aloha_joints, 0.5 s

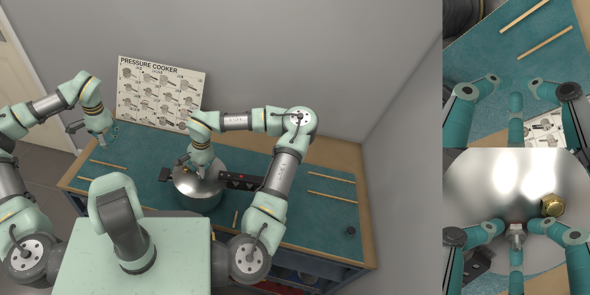R joints 109 31 -107 118 -106 91 -131, 420 -113 168, 0 0 -100, 99 13 0, 33, tips 0 -25 147, 21 12 147, -21 12 146. L joints 97 42 -82 100 -127 126 87, 498 222 226, 0 0 -100, 30 95 0, 13, tips 0 15 147, 12 -7 146, -13 -8 147. Torso joints 302. Base. Camera -151 -113 976, 64 -8 -76, -3 -100 7
[1.697, 0.736, -1.435, 1.748, -2.221, 2.207, 1.517, 0.09, 0.000, 0.015, 0.147, 0.012, -0.007, 0.146, -0.013, -0.008, 0.147, 1.904, 0.540, -1.867, 2.061, -1.849, 1.591, -2.285, 0.23, 0.000, -0.025, 0.147, 0.021, 0.012, 0.147, -0.021, 0.012, 0.146, 0.302, 0.000, 0.000, 0.000]

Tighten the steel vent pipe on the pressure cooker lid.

[1.697, 0.736, -1.435, 1.748, -2.221, 2.207, 1.517, 0.09, 0.000, 0.015, 0.147, 0.012, -0.007, 0.146, -0.013, -0.008, 0.147, 1.905, 0.541, -1.866, 2.062, -1.849, 1.591, -2.283, 0.13, 0.000, -0.017, 0.146, 0.015, 0.009, 0.146, -0.016, 0.009, 0.146, 0.302, 0.000, 0.000, 0.000]
